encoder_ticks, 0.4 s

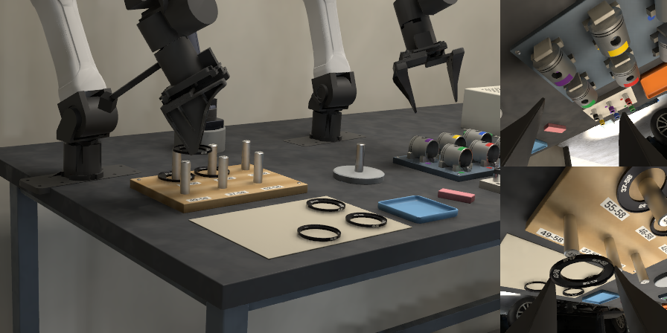R joints 7 -27 134 48 71 -35, 279 -242 93, 37 37 -85, -72 69 -1, 59. L joints 7 -20 124 48 91 -41, 328 300 122, 47 -4 -88, 66 68 32, 75. Camera 1238 -1016 361, -71 66 -24, 67 74 5
2125,1738,3570,2592,2856,1649,59,2126,1819,3458,2598,3085,1583,75

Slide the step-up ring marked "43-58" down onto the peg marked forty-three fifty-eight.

2371,1730,3560,2583,2940,1815,55,2126,1819,3458,2598,3085,1583,75
